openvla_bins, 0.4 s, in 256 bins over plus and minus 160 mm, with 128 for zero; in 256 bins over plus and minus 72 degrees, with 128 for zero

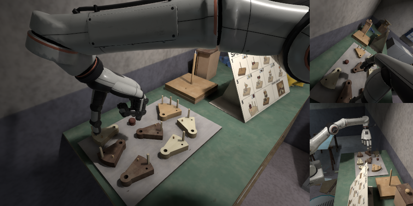R -112 54 553, -8 85 51, 75 -29 59, 114, tips 22 -1 177, 34 134 178, 9 134 178, -14 57 93, -30 55 84. Base. Camera 1349, -1 -83 -56

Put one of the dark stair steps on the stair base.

107 161 143 154 124 136 213 128 128 128 128 128 128 128 128 128 128 128 128 128 128 128 128 128 128
